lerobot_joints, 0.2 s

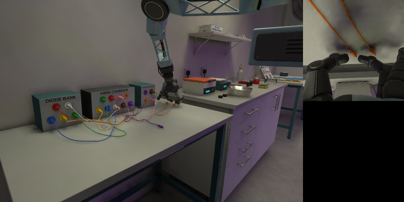R joints -14 82 -52 87 -120 -31 135, 745 -354 22, 2 -42 -91, 99 -11 7, 24, tips 0 -25 158, 30 125 157, 0 22 160, -30 123 159. Torso joints 709. Camera 68 702 330, 62 -74 -24, -76 -65 2
{"j1.pos": -14.1, "j2.pos": 82.0, "j3.pos": -52.1, "j4.pos": 87.2, "j5.pos": -120.0, "j6.pos": -30.8, "j7.pos": 134.7, "grip.pos": 16, "thumb_x.pos": 0.0, "thumb_y.pos": -24.6, "thumb_z.pos": 157.9, "index_x.pos": 30.3, "index_y.pos": 124.9, "index_z.pos": 156.6, "middle_x.pos": 0.0, "middle_y.pos": 22.4, "middle_z.pos": 159.8, "ring_x.pos": -30.3, "ring_y.pos": 123.0, "ring_z.pos": 158.6, "t1.pos": 709.0}

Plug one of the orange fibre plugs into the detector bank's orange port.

{"j1.pos": -14.0, "j2.pos": 81.6, "j3.pos": -51.8, "j4.pos": 87.4, "j5.pos": -120.2, "j6.pos": -30.4, "j7.pos": 134.6, "grip.pos": 16, "thumb_x.pos": 0.0, "thumb_y.pos": -24.4, "thumb_z.pos": 158.1, "index_x.pos": 30.3, "index_y.pos": 125.7, "index_z.pos": 156.2, "middle_x.pos": 0.0, "middle_y.pos": 22.5, "middle_z.pos": 160.1, "ring_x.pos": -30.3, "ring_y.pos": 125.3, "ring_z.pos": 157.0, "t1.pos": 708.4}
